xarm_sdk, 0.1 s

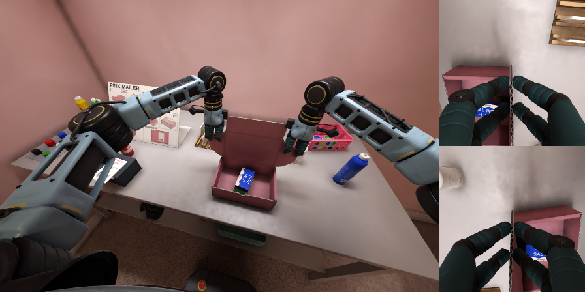R 552 -142 187, 0 3 -100, -99 14 1, 0, tips 19 -7 132, 19 9 132, -19 7 132, -19 -10 131. L 557 144 186, -1 -4 -100, 100 2 -1, 0, tips 19 7 132, 19 -9 132, -19 -8 132, -19 9 132. Base. Head 14 45. Camera 133 20 574, 69 18 -71, 25 -97 0
right.set_servo_cartesian([551.6, -141.8, 186.5, 179.6, 1.9, -98.2])
right.set_gripper_position(0)
right.move_thumb(18.6, -7.5, 131.6)
right.move_index(18.6, 8.7, 131.8)
right.move_middle(-18.6, 7.0, 132.0)
right.move_ring(-18.6, -9.9, 131.1)
left.set_servo_cartesian([556.5, 144.1, 186.1, -179.6, 2.1, 91.4])
left.set_gripper_position(0)
left.move_thumb(18.6, 7.0, 131.7)
left.move_index(18.6, -9.1, 131.7)
left.move_middle(-18.6, -8.0, 131.6)
left.move_ring(-18.6, 8.5, 131.7)
base.move(0.0, 0.0, 0.0)
head.move(14.3, 44.7)

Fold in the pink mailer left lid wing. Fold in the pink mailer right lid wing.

right.set_servo_cartesian([541.6, -138.3, 183.1, 180.0, 2.1, -114.7])
right.move_thumb(18.6, -3.5, 130.6)
right.move_index(18.6, 3.7, 129.8)
right.move_middle(-18.6, 2.0, 130.0)
right.move_ring(-18.6, -7.9, 130.1)
left.set_servo_cartesian([545.1, 141.0, 183.6, -179.6, 2.1, 108.4])
left.set_gripper_position(4)
left.move_thumb(18.6, 1.0, 127.7)
left.move_index(18.6, 1.9, 126.7)
left.move_middle(-18.6, 2.0, 126.7)
left.move_ring(-18.6, -1.5, 126.7)
head.move(14.2, 44.7)
